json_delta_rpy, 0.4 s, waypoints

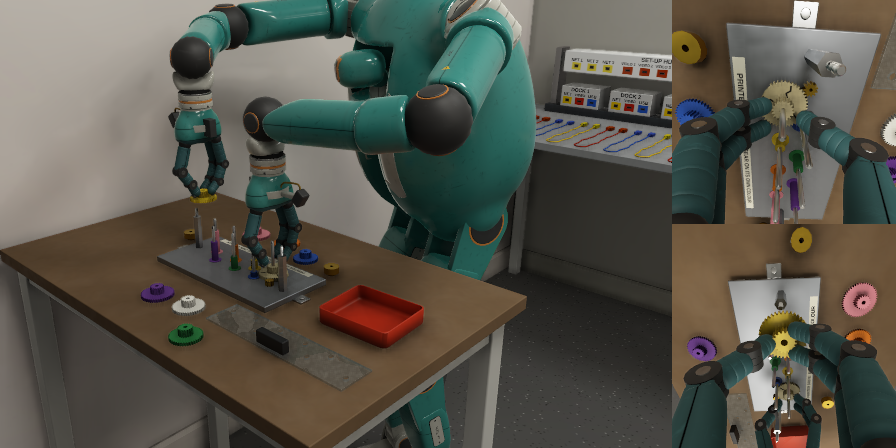R 494 44 137, -1 0 -100, -91 -41 1, 10, tips 0 -16 145, 12 12 147, -12 11 146. L 418 213 55, -1 1 -100, 91 41 -1, 21, tips 0 20 146, 12 -19 146, -12 -19 147. Base. Camera 741 1223 506, -38 -86 -35, -92 40 0

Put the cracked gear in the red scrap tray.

{"right": {"position": {"x": 0.0, "y": 0.0, "z": 0.1}, "grip": 0.00, "thumb": {"thumb_x": 0.0, "thumb_y": 7.6, "thumb_z": -3.1}, "index": {"index_x": 0.0, "index_y": -7.8, "index_z": -2.9}, "middle": {"middle_x": 0.0, "middle_y": -5.5, "middle_z": -1.9}}, "left": {"position": {"x": 0.1, "y": 0.3, "z": -16.1}, "rotation": {"roll": 0.0, "pitch": -0.1, "yaw": 0.0}, "thumb": {"thumb_x": 0.0, "thumb_y": -0.3, "thumb_z": 0.0}, "index": {"index_x": 0.0, "index_y": 0.6, "index_z": -0.2}, "middle": {"middle_x": 0.0, "middle_y": -0.1, "middle_z": 0.0}}}
